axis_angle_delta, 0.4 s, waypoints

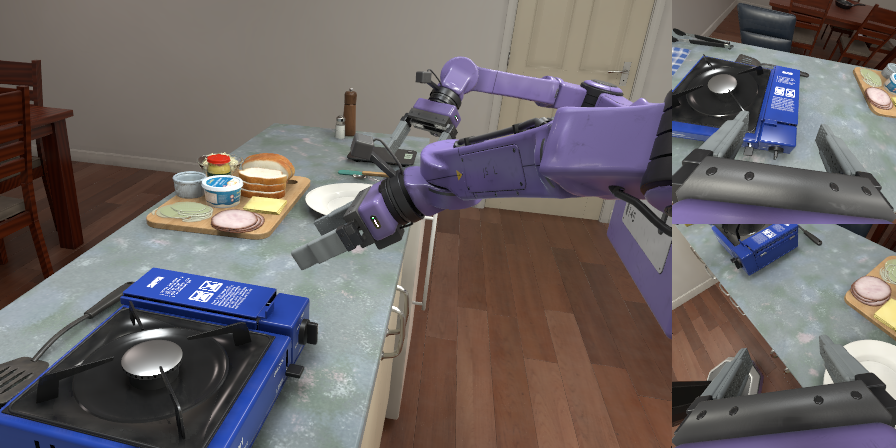R 496 -299 210, 38 59 -72, 86 -52 3, 94. L 589 156 201, 82 -4 -57, -4 -100 0, 94. Camera 432 823 522, 17 -90 -39, -98 -21 5

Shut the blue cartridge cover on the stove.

right position: 0.0 0.0 -0.1
left position: -0.2 -0.1 0.1; rotation: 0.25 0.73 0.63 0.1
